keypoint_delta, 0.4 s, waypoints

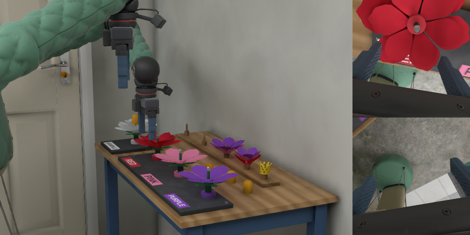R -122 203 1345, 0 100 0, 4 0 -100, 110. L -100 460 1864, -1 100 0, 39 1 -92, 85. Camera 565, 0 21 98, 100 1 0

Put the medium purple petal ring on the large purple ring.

R500500500500501499500500499 L552491499513501500489500499
